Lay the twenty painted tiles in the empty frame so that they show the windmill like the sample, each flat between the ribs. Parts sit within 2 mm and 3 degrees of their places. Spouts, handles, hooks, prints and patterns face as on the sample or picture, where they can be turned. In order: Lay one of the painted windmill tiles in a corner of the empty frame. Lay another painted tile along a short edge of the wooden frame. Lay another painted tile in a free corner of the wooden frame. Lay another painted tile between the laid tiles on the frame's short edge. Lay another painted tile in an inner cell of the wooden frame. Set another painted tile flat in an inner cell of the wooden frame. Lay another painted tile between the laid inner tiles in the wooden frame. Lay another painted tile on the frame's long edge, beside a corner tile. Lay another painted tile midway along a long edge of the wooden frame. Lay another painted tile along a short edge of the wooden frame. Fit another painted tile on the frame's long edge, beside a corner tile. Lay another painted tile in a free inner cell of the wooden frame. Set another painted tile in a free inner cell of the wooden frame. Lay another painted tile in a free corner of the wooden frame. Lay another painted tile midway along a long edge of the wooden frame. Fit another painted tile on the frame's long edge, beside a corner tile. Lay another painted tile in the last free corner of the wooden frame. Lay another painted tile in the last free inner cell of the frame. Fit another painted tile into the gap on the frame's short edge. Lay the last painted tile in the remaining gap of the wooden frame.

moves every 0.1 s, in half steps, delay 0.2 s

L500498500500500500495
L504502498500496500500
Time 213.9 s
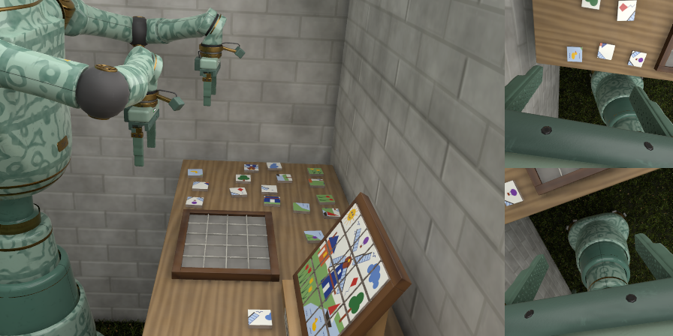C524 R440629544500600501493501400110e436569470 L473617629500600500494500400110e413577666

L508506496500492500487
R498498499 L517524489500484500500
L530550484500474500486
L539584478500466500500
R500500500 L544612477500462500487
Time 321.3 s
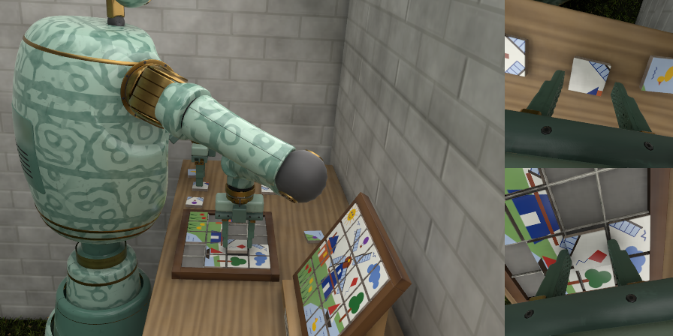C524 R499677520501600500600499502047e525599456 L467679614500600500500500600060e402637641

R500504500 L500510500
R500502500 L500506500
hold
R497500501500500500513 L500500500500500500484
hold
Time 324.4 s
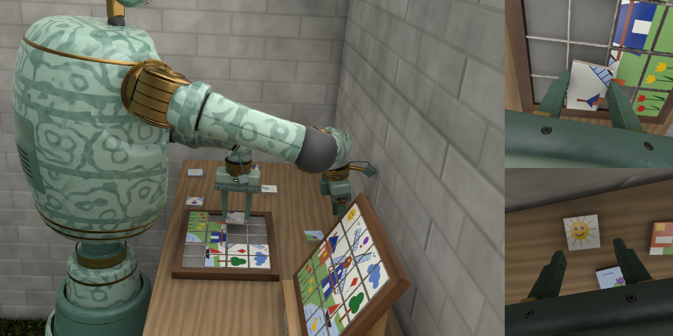C524 R568675555519598500500500400060e534599490 L498674548500600500400500502047e449630598

R502500501 L499500497
hold
hold
R499510497 L496504502502500501500
R499520497 L495510504
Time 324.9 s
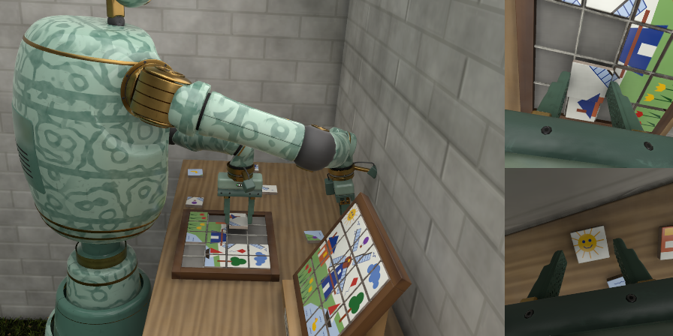C524 R570675556520598499496500400060e534599492 L499674546501600500400501498047e449630597

R498524499 L498514503
R500522500 L499514502
R500520500 L497510501
R500518500 L497508501
R500512500 L500504500
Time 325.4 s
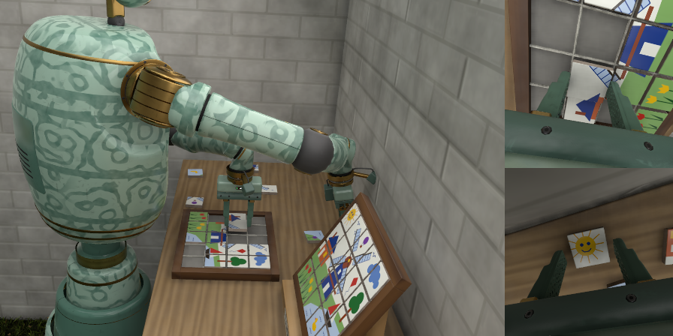C524 R570681556520598499496500400060e533602493 L498678547500600501400500498047e448631597

L500502500
hold
R498500499500500500484 L498500499500500500513
hold
hold
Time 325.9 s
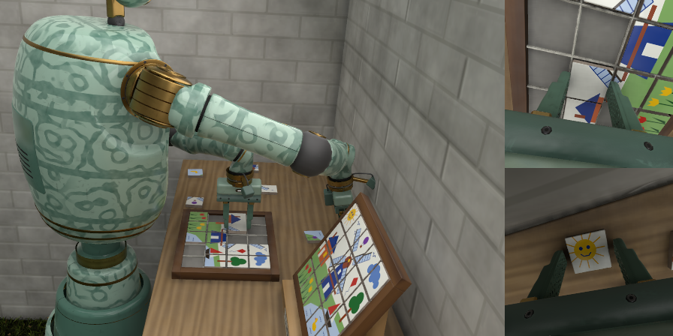C524 R570683556520598499496500400060e532603493 L498678547500600501400500498047e447632597

hold
R500496500 L500498500
R500486500500500500495 L500494500
R497472501 L499490502
R493462500 L499484509
R487458501 L499482519
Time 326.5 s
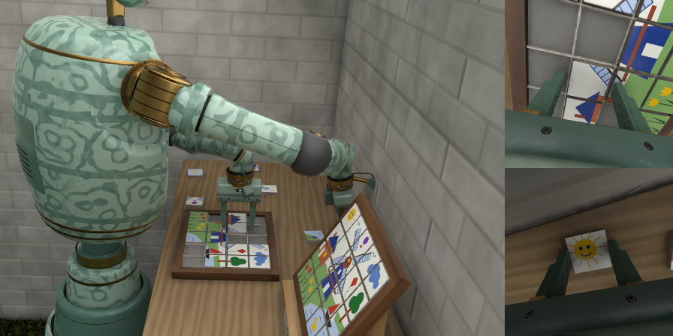C524 R570682555520598499496500400047e532602493 L498678547500600501400500498060e448631597

R473464501 L501478542
R457472503500498500500 L503476567
R442480504 L504476592
R432486505 L505476607
R426490506499498502500 L505476614e479492578
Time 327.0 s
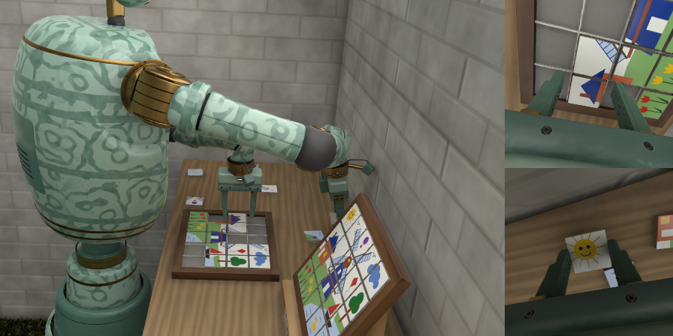C524 R563672556520598500497500400047e534598488 L499672558500600500400500498060e447630609

R425494505 L506476617e476490573
R425496505500498500500 L505478619e475486570
R423496504500496500500 L505478619e473484566
R423498504 L505482619e473484559
R423500507499498502500 L507484620e473484552
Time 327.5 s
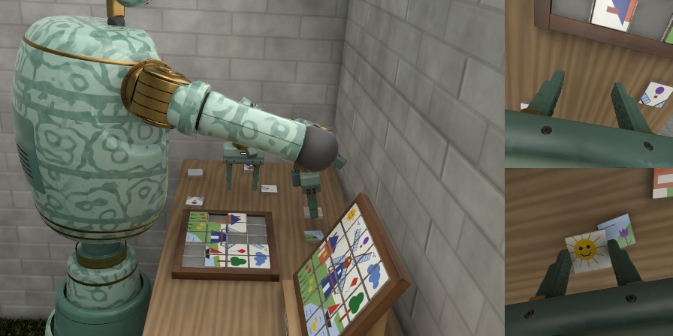C524 R546670557520598500498500400047e534597487 L500667585500600500400500498060e442628625

R423504507499498502500 L507488620e474486545
R425504505 L507492620e474488538
R425506505500498500500 L506498617e477490530
R429510505500496500500 L505504614e482492524
R437512504 L505510600
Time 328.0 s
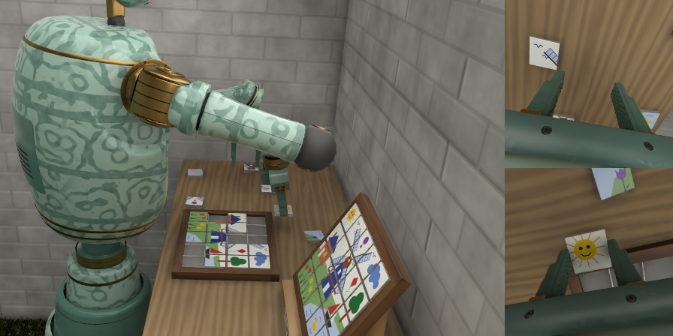C524 R526671559520598500500500400047e534599490 L502663616500600500400500498060e435624638

R450512503 L503510582
R467510502 L503506553
R480506501 L502504530
hold
R498500499
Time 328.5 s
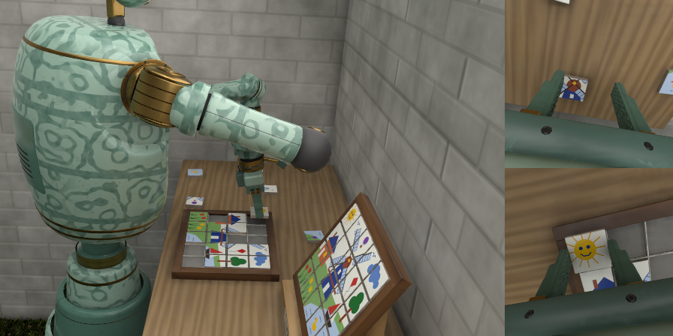C524 R511674560520598501502500400047e532602497 L503665641500600500400500498060e432622643

hold
hold
hold
hold
R498504499
R497510498
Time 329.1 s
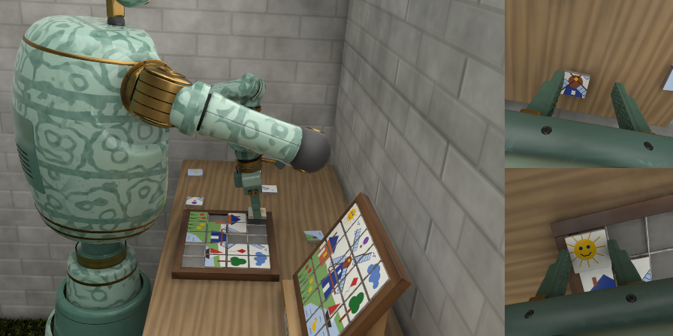C524 R511674560520598501502500400047e532602497 L503665642500600500400500498060e432622643

R497514498501498498500
R497514498
R498512499
R500508500
R502506501
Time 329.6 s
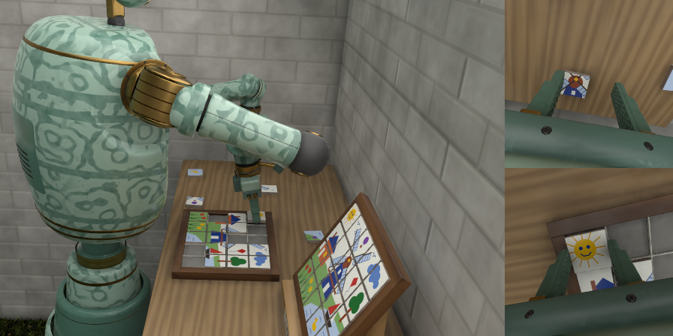C524 R510678560521598501503501400047e531605496 L503665642500600500400500498060e432622643

hold
hold
R498500499500500500513
hold
hold
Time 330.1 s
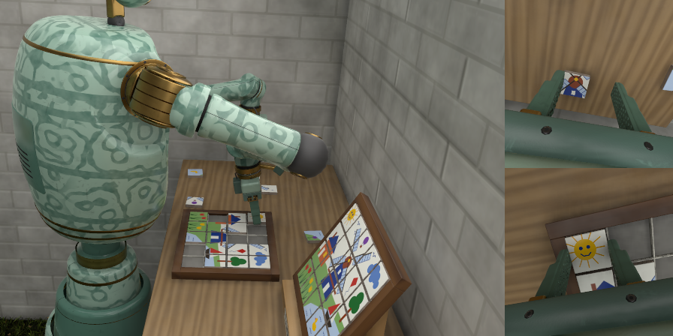C524 R510678560520598501503501400058e531605496 L503665642500600500400500498060e432622643

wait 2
R500494500
R499490502
R494484506
R487480513499500502500
R472476532499498504500
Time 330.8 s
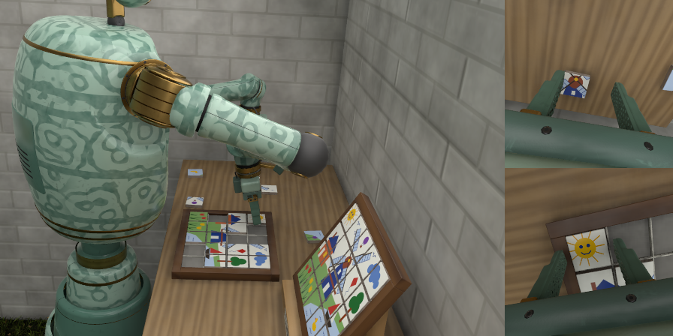C524 R510678560520598501503501400060e531605496 L503665642500600500400500498060e432622643

R455474549499496504500
R438476567500496507500
R428480579499494509500
R422484585498494511500
R420486588499494509500
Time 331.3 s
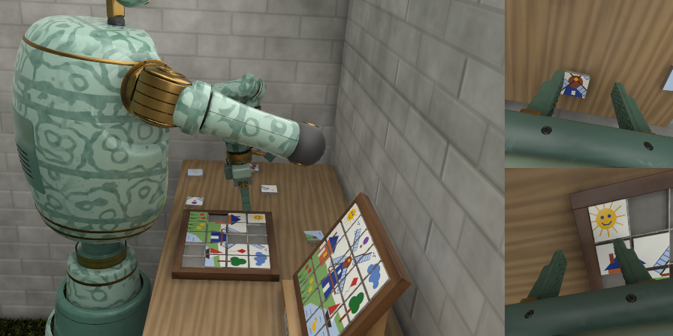C524 R501672570517599501505501400060e530603509 L503665642500600500400500498060e432622643

R418488590501494510500
R420492588501492510500
R421498586501492510500
R424504584501494510500
R433510575501496510500
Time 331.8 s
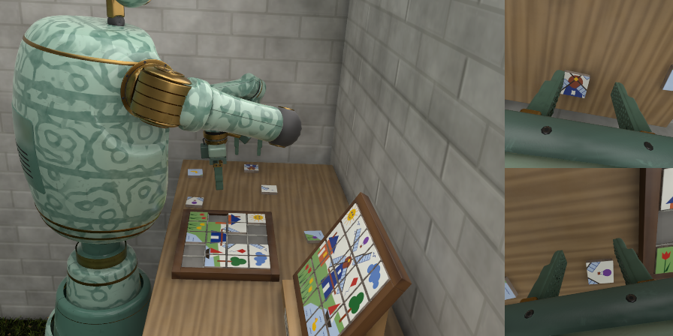C524 R480669593508600500511499401060e519603534 L503665642500600500400500498060e432622643

R444514562500496507500
R463512540501496506500
R479508520
R493504507
hold
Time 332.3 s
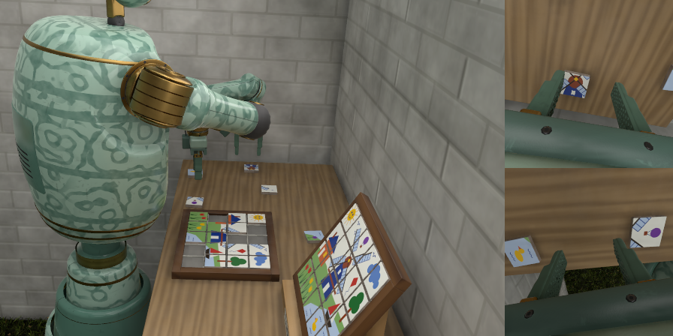C524 R464671611500600499515499401060e502606550 L503665642500600500400500498060e432622643

hold
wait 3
R501500498
hold
hold
hold
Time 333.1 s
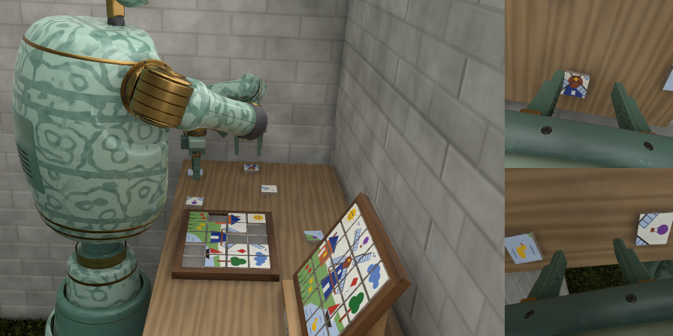C524 R463672611500600500515500401060e502606550 L503665642500600500400500498060e432622643

B497499495
B488495481
B477490463
B469487450
B467487447
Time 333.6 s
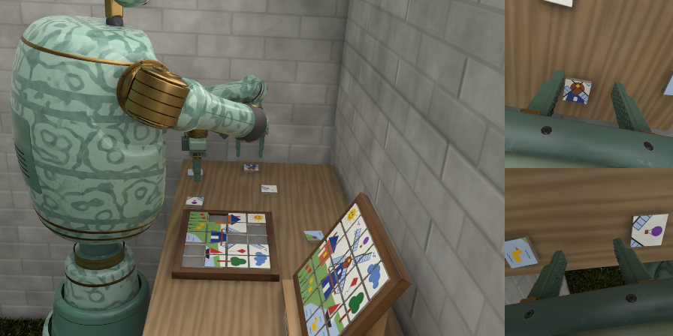C524 R465672605500600499510499401060e500606541 L506666633500600500400500503060e434622637

B472489456
B483494473
L501502506
hold
hold
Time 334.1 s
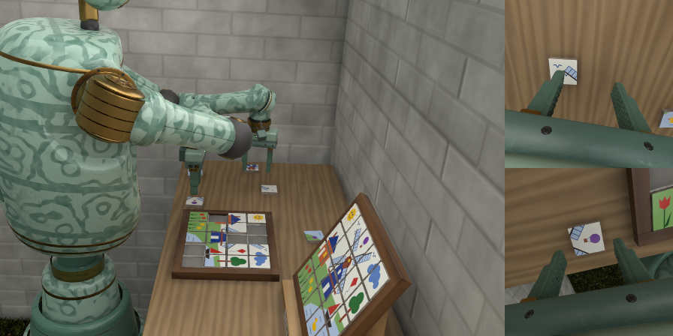C524 R466671586500600500497500400060e493606520 L510665609500600501401500516060e440622624

hold
hold
R497510501
R497520501
R494526498 L500500500
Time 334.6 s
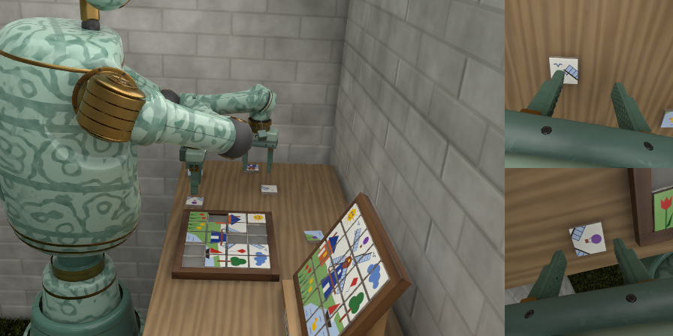C524 R466672587500600500498500400060e493606520 L510665610500600500401500515060e440622624

R494526498
R498526499 L502498501500498500500
R500526500
R500522500 L504498501500498500500
R498516499 L504500501
